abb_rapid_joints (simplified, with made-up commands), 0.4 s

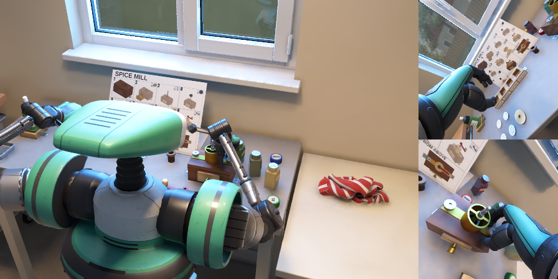R joints 51 14 -40 90 16 -88 38, 596 -61 102, 1 -1 -100, 100 0 1, 32, tips 16 23 124, 23 70 125, 7 70 125, -10 40 66, -22 40 59. L joints 95 114 -81 134 72 -40 8, 428 410 250, 41 19 -89, -89 30 -34, 33, tips 16 -23 124, 24 -70 125, 6 -71 125, -10 -40 66, -21 -39 60. Torso joints 280. Base. Camera -642 -399 1064, 79 25 -57, 30 -95 0
T_ROB_R: MoveAbsJ [51.4,13.9,-39.7,90.2,16.3,-88.5,38.1], v10, fine, tool0;
T_ROB_R: g_MoveTo 31.8;
T_ROB_R: Set_thumb [16.0,23.3,124.3];
T_ROB_R: Set_index [23.2,70.1,125.3];
T_ROB_R: Set_middle [6.5,70.1,125.1];
T_ROB_R: Set_ring [-10.0,40.5,65.5];
T_ROB_R: Set_little [-21.6,39.5,59.0];
T_ROB_L: MoveAbsJ [94.8,114.5,-81.3,133.8,71.8,-40.2,8.2], v10, fine, tool0;
T_ROB_L: g_MoveTo 32.9;
T_ROB_L: Set_thumb [15.5,-22.6,124.2];
T_ROB_L: Set_index [23.6,-70.4,125.2];
T_ROB_L: Set_middle [6.2,-70.7,124.8];
T_ROB_L: Set_ring [-9.9,-40.2,66.2];
T_ROB_L: Set_little [-21.5,-38.9,59.7];
Set_torso [279.6];
Set_base [0.0,0.0,0.0];

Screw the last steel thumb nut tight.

T_ROB_R: MoveAbsJ [48.2,19.6,-36.5,95.7,19.2,-88.7,36.1], v80, fine, tool0;
T_ROB_R: g_MoveTo 31.6;
T_ROB_R: Set_thumb [15.0,23.3,124.3];
T_ROB_R: Set_index [23.2,70.2,125.2];
T_ROB_R: Set_middle [6.1,68.9,124.6];
T_ROB_R: Set_ring [-10.0,40.4,65.6];
T_ROB_R: Set_little [-21.3,39.5,58.4];
T_ROB_L: MoveAbsJ [94.9,114.5,-81.1,134.5,71.2,-40.6,8.9], v10, fine, tool0;
T_ROB_L: g_MoveTo 33.1;
T_ROB_L: Set_thumb [15.9,-21.9,124.3];
T_ROB_L: Set_index [23.6,-70.9,125.2];
T_ROB_L: Set_middle [6.1,-71.0,124.8];
T_ROB_L: Set_ring [-9.9,-40.5,65.8];
T_ROB_L: Set_little [-21.6,-38.9,59.4];
Set_base [0.3,0.5,0.1];
